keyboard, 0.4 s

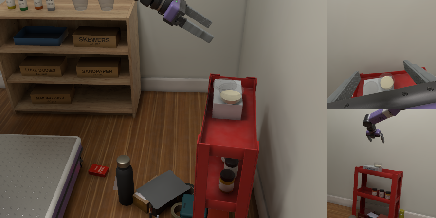R 133 424 1062, 85 53 -6, -7 0 -100, 110. Camera 1256, 0 56 83, 100 1 0

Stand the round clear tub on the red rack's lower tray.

> f15
